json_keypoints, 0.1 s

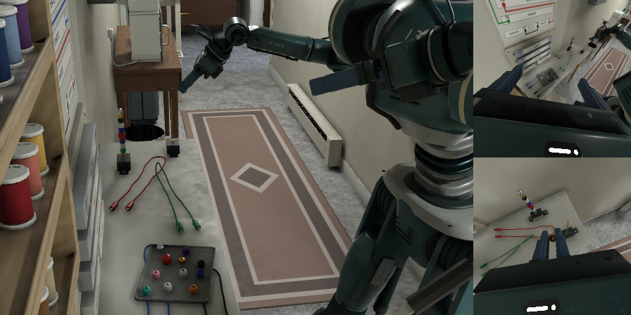R 374 -599 210, 64 -22 -74, -34 -94 -1, 14. L 338 227 485, 46 -77 -43, -88 -48 -9, 110. Base. Camera 701 879 719, -28 -86 -43, -95 30 2
{"right": {"points": [297.8, -572.4, 299.1, 379.8, -582.8, 210.6, 368.4, -614.4, 210.1]}, "left": {"points": [282.8, 320.4, 537.1, 281.4, 196.5, 479.8, 395.3, 258.3, 491.0]}, "base": [0.0, 0.0, 0.000]}

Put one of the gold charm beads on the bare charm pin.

{"right": {"points": [300.0, -601.5, 287.1, 381.5, -613.6, 198.6, 371.3, -641.8, 198.1]}, "left": {"points": [282.9, 320.2, 537.1, 281.5, 196.3, 479.9, 395.3, 258.1, 491.1]}, "base": [-0.1, 0.2, 0.000]}
